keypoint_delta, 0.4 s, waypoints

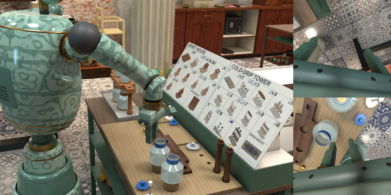R 31 577 1057, 0 100 2, -50 2 -87, 29. L -495 455 1884, 0 100 0, -96 0 29, 110. Base. Camera 1520, 1 37 93, 100 -2 0

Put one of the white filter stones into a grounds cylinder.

R498555366509500493495499503 L500500500 B500500500
